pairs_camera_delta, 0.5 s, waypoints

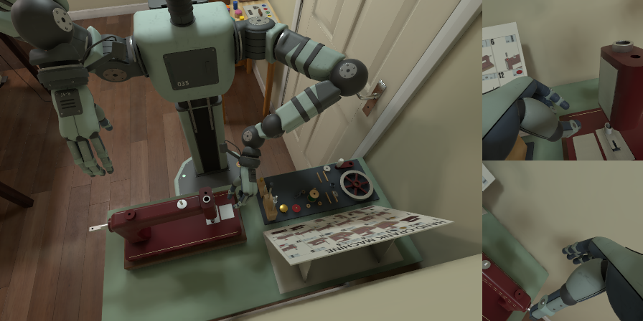R -247 -25 453, 0 53 85, 24 82 -51, 81, tips 13 -10 103, 18 89 104, 3 90 105, -11 90 102. L -25 123 745, -55 70 45, -46 -71 54, 12, tips 13 -22 105, 13 -57 106, 5 -36 62, -8 -34 55. Base. Camera 849, 0 -53 -85

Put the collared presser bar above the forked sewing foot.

R: position x=+0 y=+0 z=+0 rotation rx=+0.1 ry=+0.0 rz=+0.0 | L: position x=+65 y=-21 z=-42 rotation rx=+5.6 ry=+31.8 rz=+2.6 thumb thumb_x=+0 thumb_y=+0 thumb_z=+0 index index_x=+0 index_y=+0 index_z=+0 middle middle_x=+0 middle_y=+0 middle_z=+0 ring ring_x=+0 ring_y=+0 ring_z=-1 | base forward=+0 left=+0 turn_left=+0.0
